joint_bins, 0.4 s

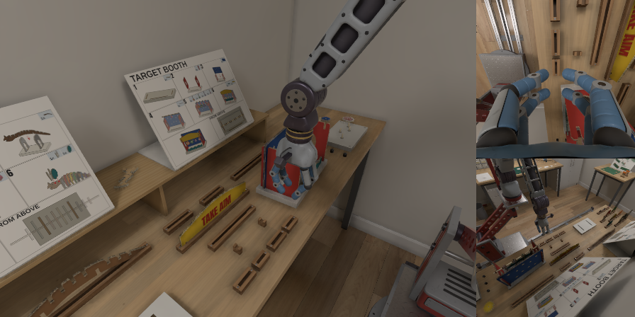R joints 84 36 114 0 30 2, 287 -505 941, 0 -1 -100, 7 -100 1, 20, tips 18 -18 147, 18 18 146, -18 18 146, -18 -18 146. Torso joints 495. Base. Camera 780 -249 1387, -62 -56 -55, -66 75 -2

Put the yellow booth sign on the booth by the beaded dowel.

105 154 81 128 150 152 41 128 128 128 128 128 128 128 128 128 128 128 128 128 128 128 128
